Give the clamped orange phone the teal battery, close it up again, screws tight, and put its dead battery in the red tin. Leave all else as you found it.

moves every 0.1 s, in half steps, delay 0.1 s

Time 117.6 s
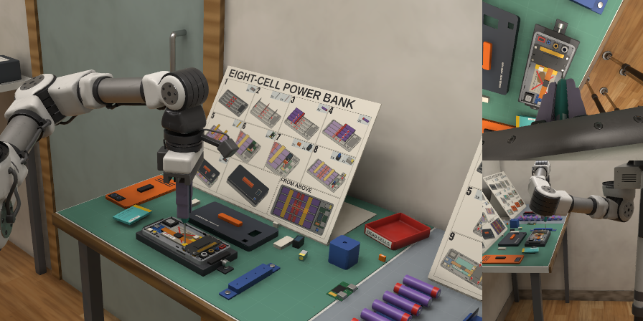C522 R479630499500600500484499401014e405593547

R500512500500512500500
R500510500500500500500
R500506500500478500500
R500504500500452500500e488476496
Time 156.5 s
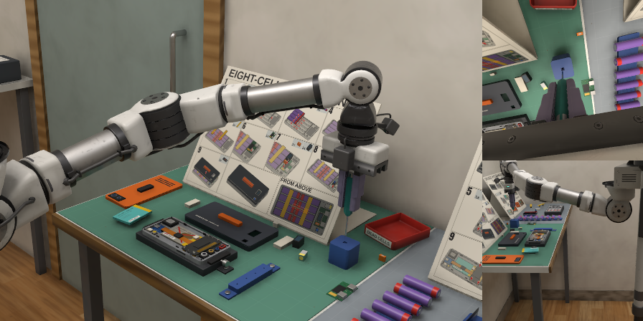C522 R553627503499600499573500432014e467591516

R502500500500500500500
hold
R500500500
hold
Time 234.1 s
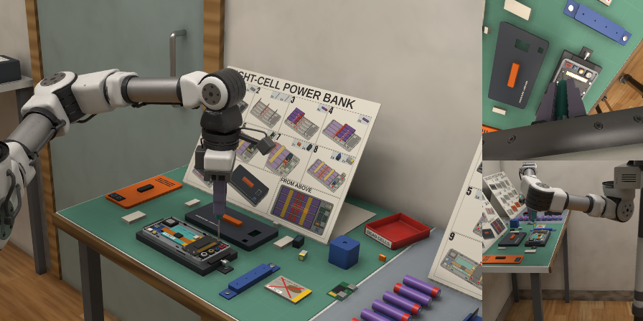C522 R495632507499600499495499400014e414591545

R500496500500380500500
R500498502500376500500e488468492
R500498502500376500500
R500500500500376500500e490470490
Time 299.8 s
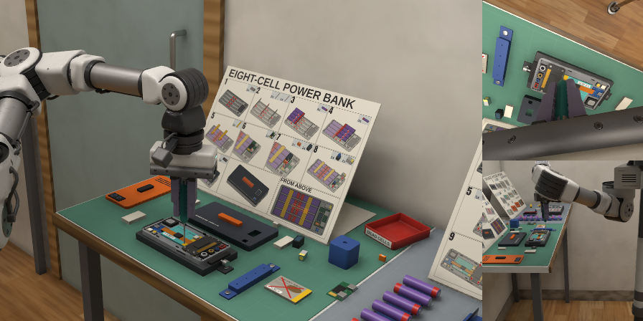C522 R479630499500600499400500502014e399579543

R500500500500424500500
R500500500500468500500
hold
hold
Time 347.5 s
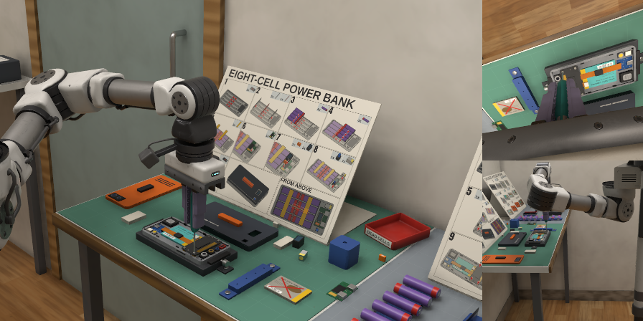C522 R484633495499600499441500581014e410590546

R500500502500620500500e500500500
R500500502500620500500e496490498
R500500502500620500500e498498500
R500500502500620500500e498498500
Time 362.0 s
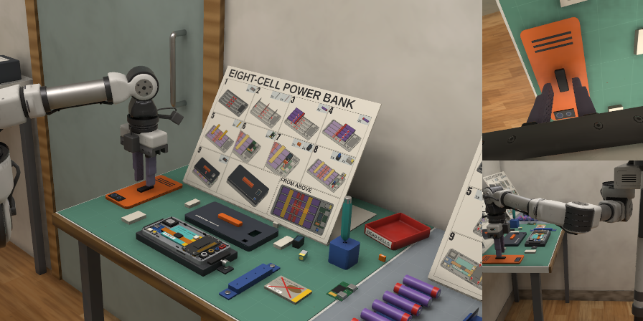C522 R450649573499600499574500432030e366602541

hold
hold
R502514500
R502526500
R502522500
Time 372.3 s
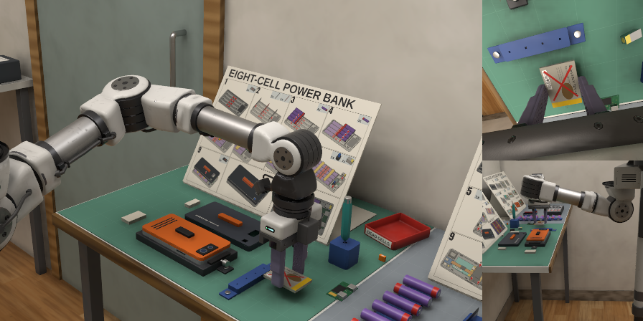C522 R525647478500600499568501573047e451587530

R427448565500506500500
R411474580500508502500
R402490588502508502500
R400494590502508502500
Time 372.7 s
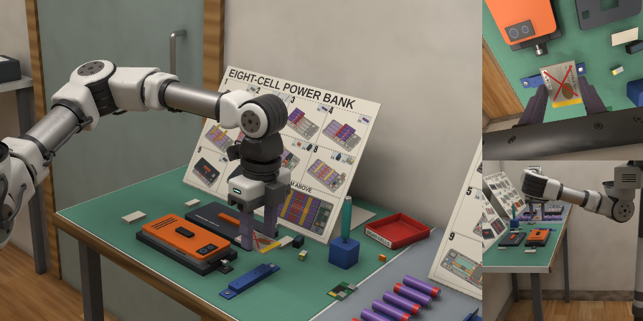C522 R510638492500600499571501570047e434583537

R398496590500508502500
R400498590500508502500
R400498590500508502500
R400496590500508502500
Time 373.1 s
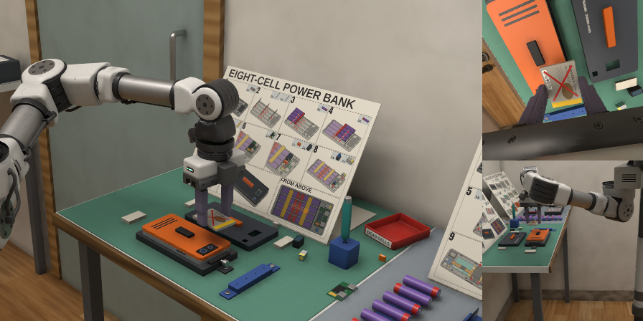C522 R490637510500600499575500566047e409584544

R400494590500508502500
R400496590502508502500
R400496590502508500500
R400496590500508500500
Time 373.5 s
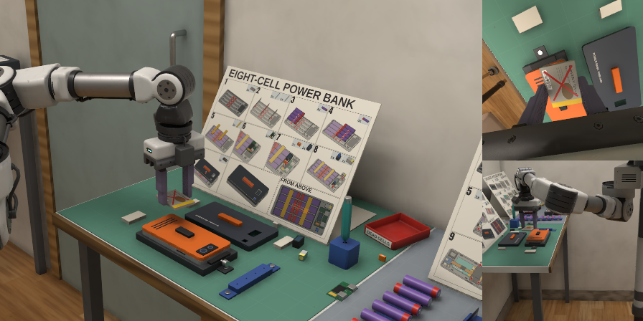C522 R470636528500600499579501562047e384589544

R400494590500508502500e398494462
R404496586500508502500e410488458
R421502571502506502500
R442510554500504500500
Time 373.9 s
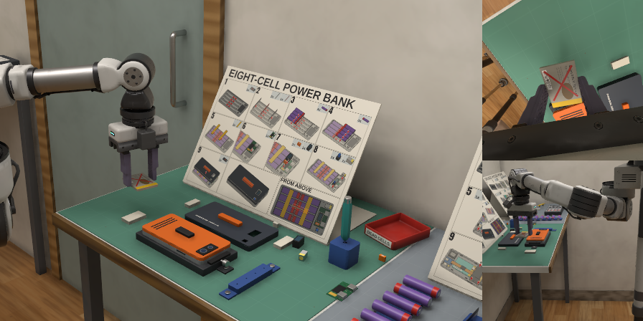C522 R450635546500600499582501557047e363590538

R469510529
hold
hold
R502500500
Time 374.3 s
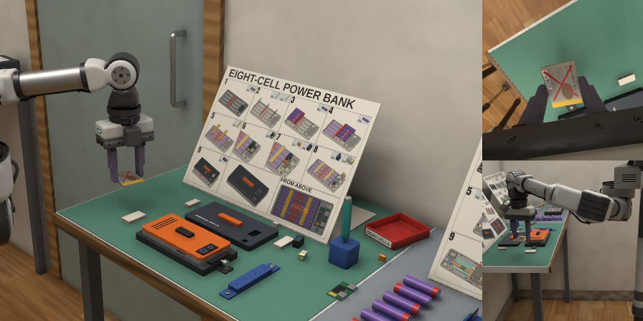C522 R444637551500600499583501556047e356593535

hold
hold
B500497500
B502494500
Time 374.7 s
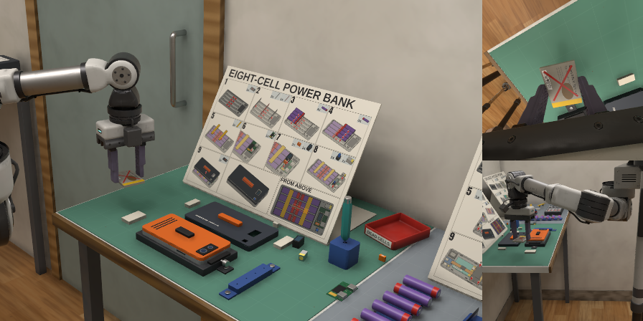C522 R444637551500600499583501556047e356593535

B504490500
B505487500
B506483500
B507480500
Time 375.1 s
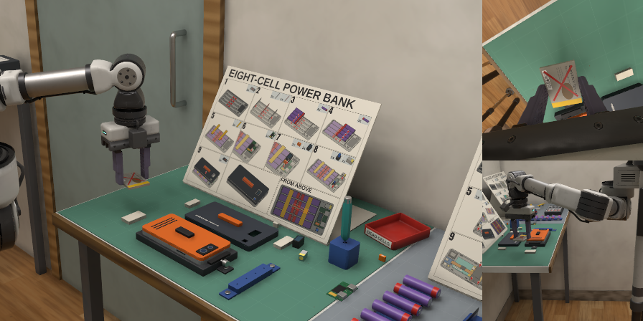C522 R448637548500600499583501556047e359593533

B509477501
B510475501
B511472501
B512469500
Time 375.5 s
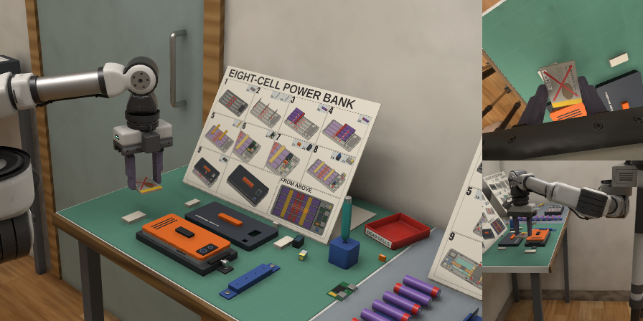C522 R456637542500600499583501556047e367593527

B513466500
B514464500
B515462501
B515460501
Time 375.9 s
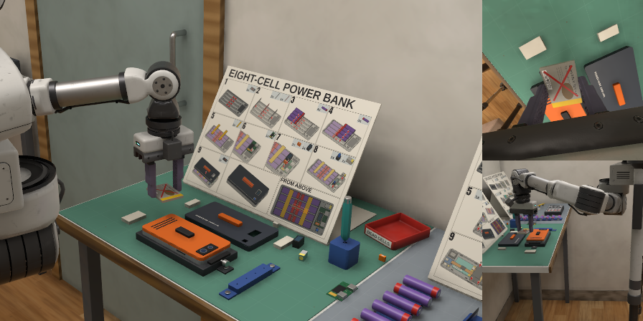C522 R468637533500600499583501556047e378593518

B516458501
B517456500
B518454500
B518453500
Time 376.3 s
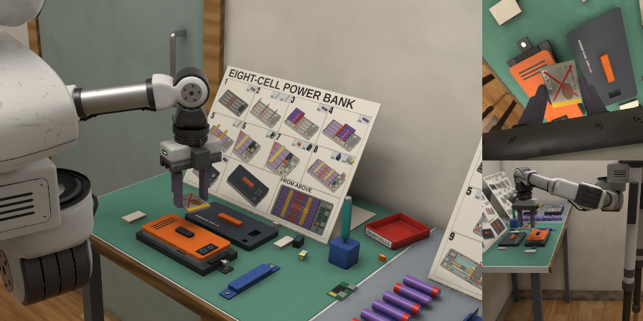C522 R482637523500600499583501556047e392593508

B518453501
B518453501
B518452501
B518451501
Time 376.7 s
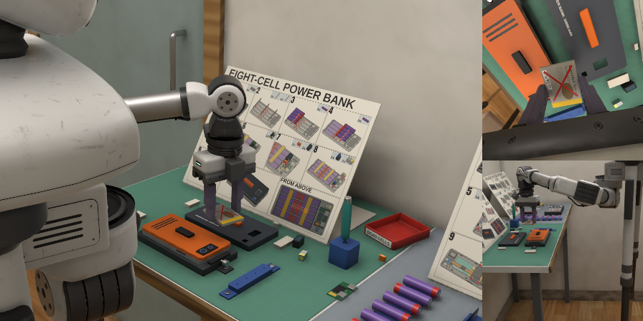C522 R498637511500600499583501556047e409593495

B519451501
B519451501
B519452500
B518453500
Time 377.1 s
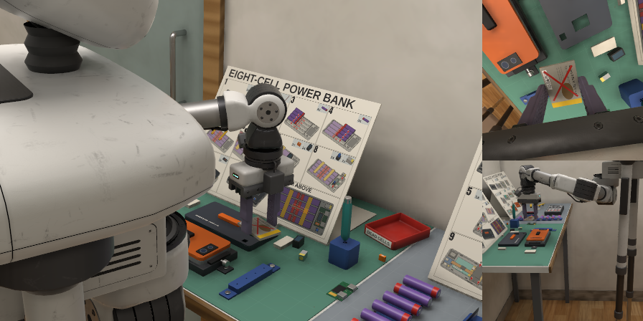C522 R515637498500600499582501557047e425593483

B517454500
B517455501
B517457501
B516459501
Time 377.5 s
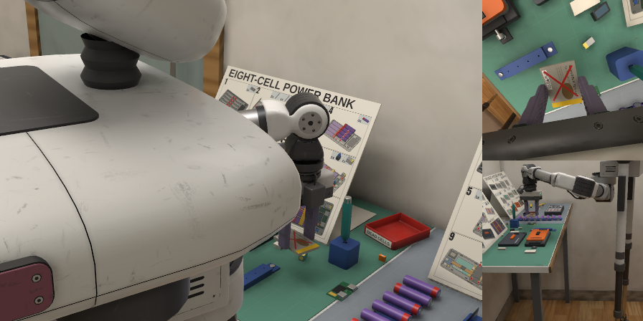C522 R531637486500600499582501557047e441593471

B515460501
R498500500 B514462500
B514464500
B513467500
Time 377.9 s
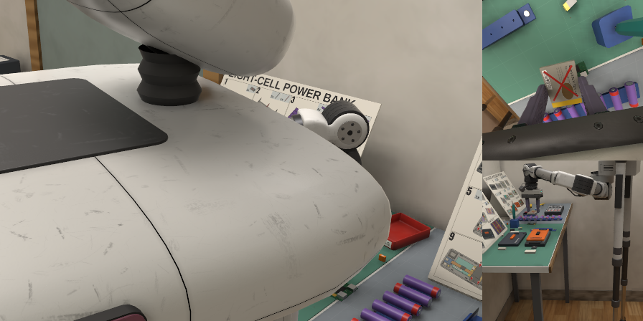C522 R546637475500600499582501557047e458593458

B512469501
B510472501
B509475500
B508479500
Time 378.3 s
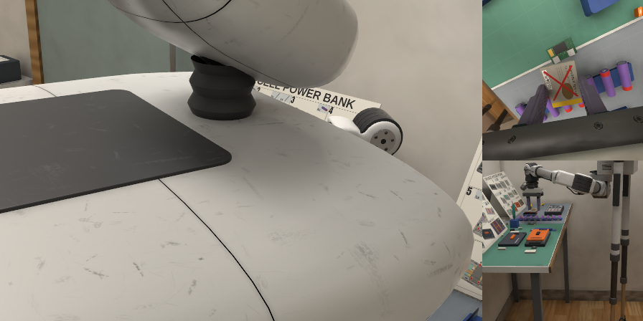C522 R555637469500600499582501557047e466593452

B508482500
B506484501
B505487500
B503491500
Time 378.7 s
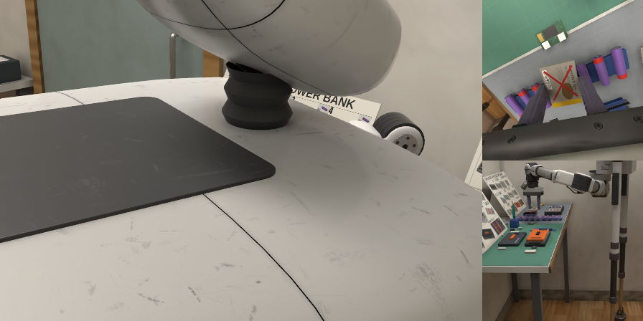C522 R561637464500600499582501557047e473593447

B502495500
hold
hold
R502500504
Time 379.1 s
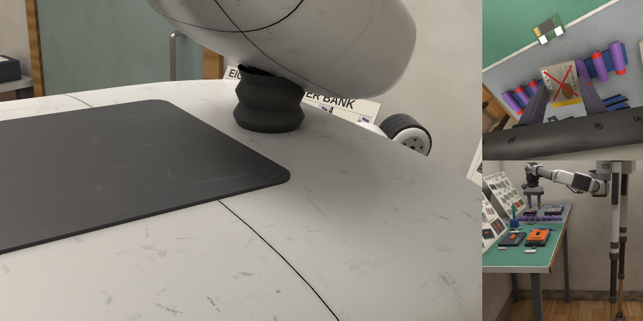C522 R563637463500600499582501557047e475593446

R509500524
R518502551
R527502579
R534502602
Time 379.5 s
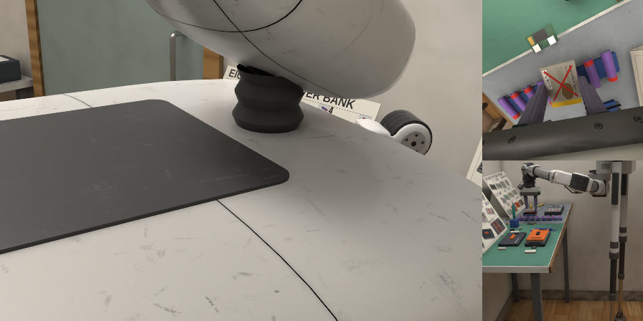C522 R565637470500600499582501557047e477593447

R537502612502502500500
R537504614
R537504614
R539502616
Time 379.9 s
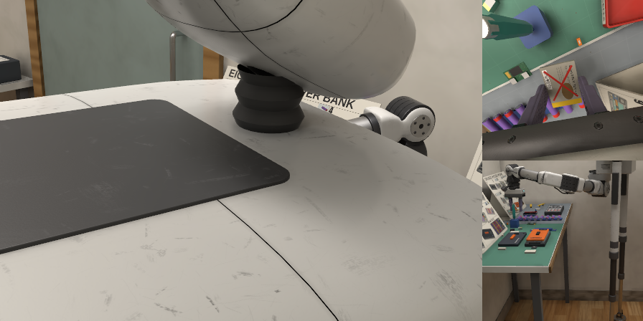C522 R572638492499600498583502556047e490594453

R539502616502502498500
R539504614
R537504610
R536506606
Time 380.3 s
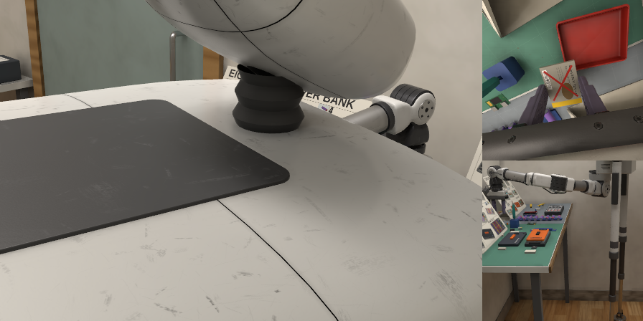C522 R580639515500600498583501556047e508595458

R529518581
R518534553
R509530528
hold
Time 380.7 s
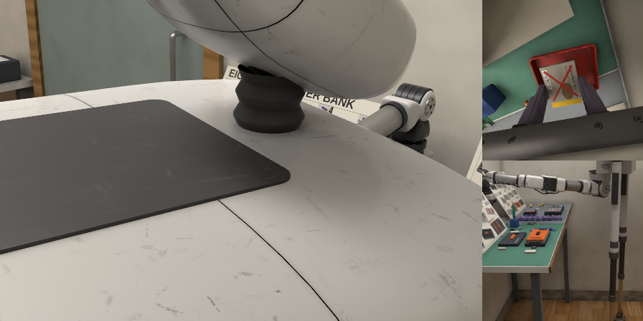C522 R585643529500600499583501556047e529597459

R502502502
hold
hold
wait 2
R502498500
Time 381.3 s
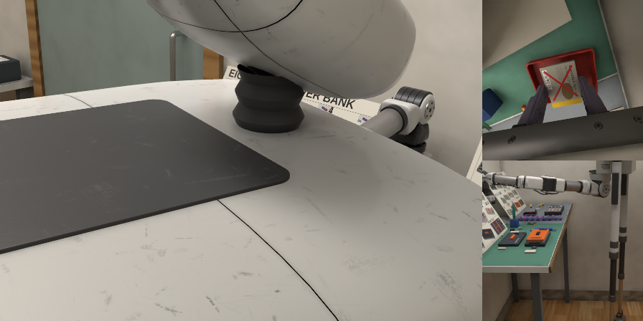C522 R585644530500600499583501556047e530598459

hold
hold
R500500500
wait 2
R500516502
R500534504
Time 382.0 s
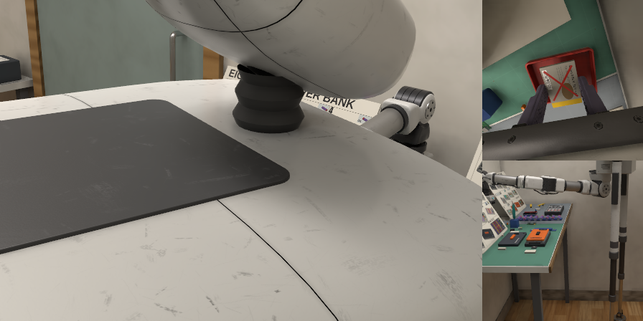C522 R585644530500600499583501556047e531598459

R500544504
R500540502
R500532500
R500522500
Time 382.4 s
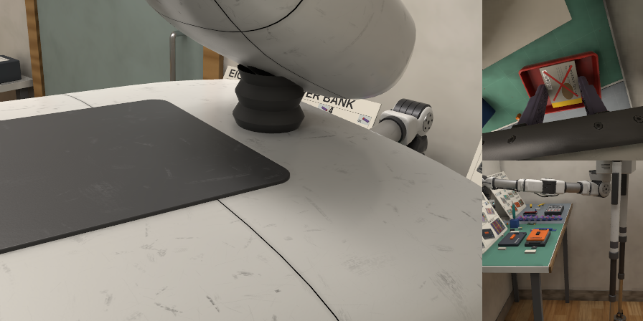C522 R585651530500600499583501556047e530601459

R498510500
R498504500
hold
hold
R500502502
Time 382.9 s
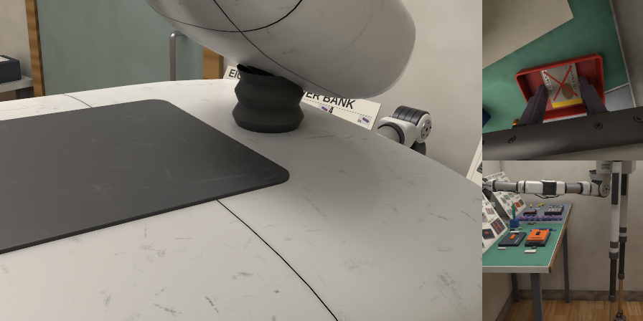C522 R585654530500600499583501556047e529603460

R500500502500500502510
R500500502500500502506
R500500500502500500500
hold
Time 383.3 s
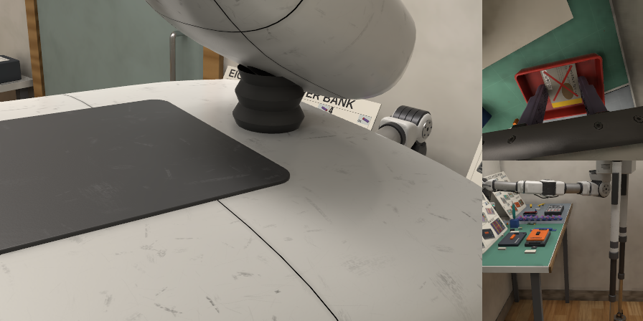C522 R585654530499600499583501556047e531603459

hold
hold
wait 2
R500470500
R500440500
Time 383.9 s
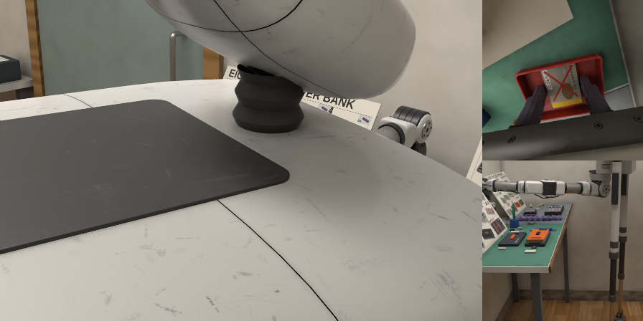C522 R585654530500600500583501556053e529603460

R500404500
R500390500
R502396500
R502420498
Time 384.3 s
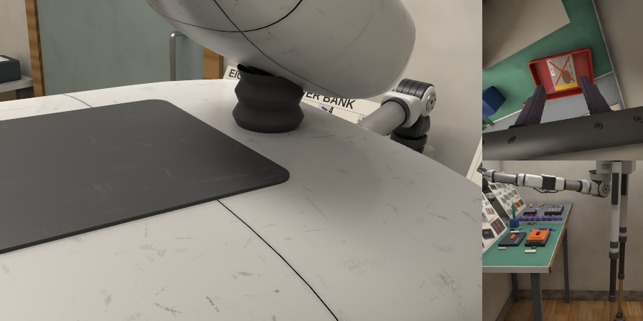C522 R585637530500600500583500556053e534595458

R500456500
hold
R500500500
hold
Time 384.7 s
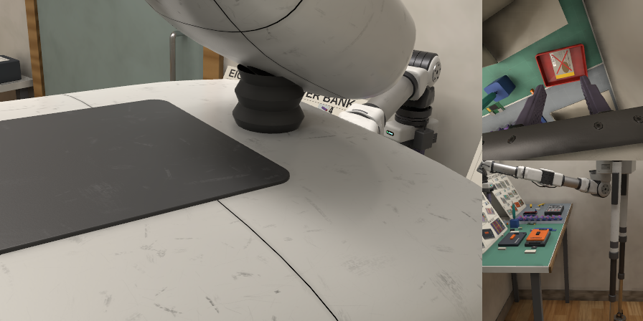C522 R585626530500600500583500556053e540589455

hold
hold
hold
hold
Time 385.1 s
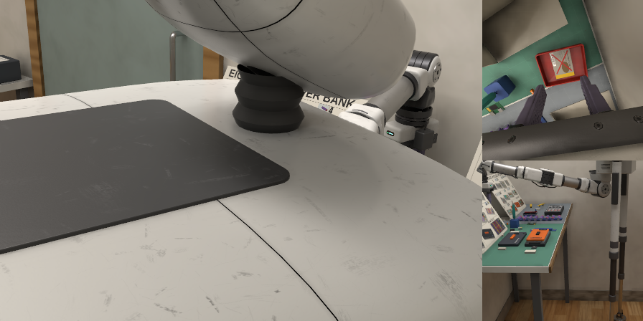C522 R585626530500600500583501556053e540589455

hold
hold
hold
hold
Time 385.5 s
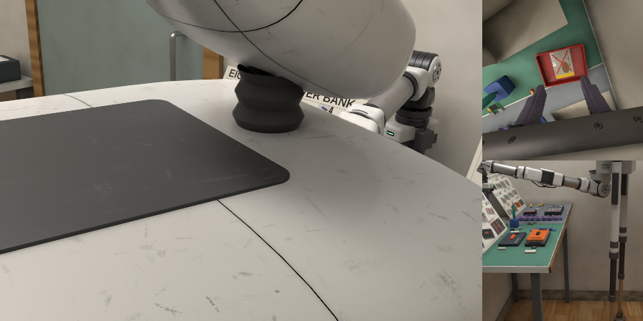C522 R585627530500600500583501556053e540589455

done
